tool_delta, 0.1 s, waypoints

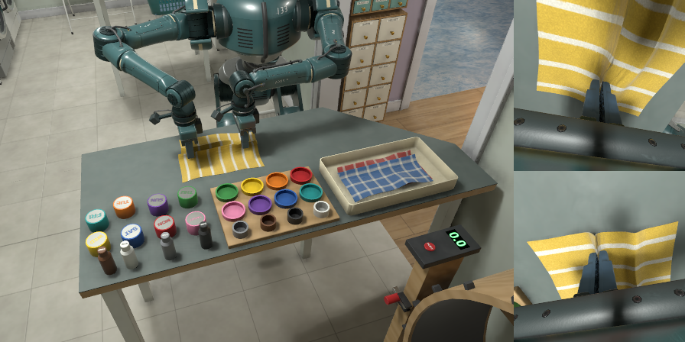R -223 795 967, -1 100 0, -28 0 96, 2. L -56 794 1010, 0 100 0, -26 0 96, 3. Base. Camera 822, -2 67 74, 100 2 0

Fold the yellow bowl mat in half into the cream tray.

R500499480500499501498 L501501481500500500499 B500500500
